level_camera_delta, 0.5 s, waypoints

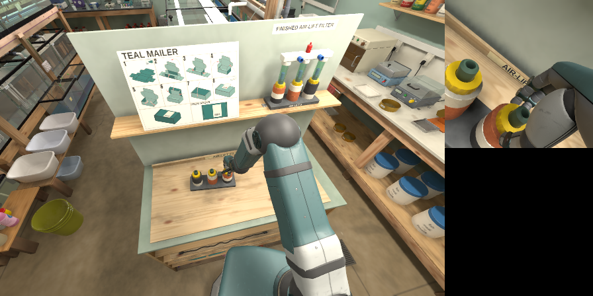R 26 804 526, -7 100 -1, -19 0 98, 36, tips 12 21 124, 22 72 126, 4 72 125. Base. Head 14 49. Camera 1808, 0 76 65, 100 0 0

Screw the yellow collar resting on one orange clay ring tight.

R502500499500544536485t510524493i499486497m500491498 B500500500
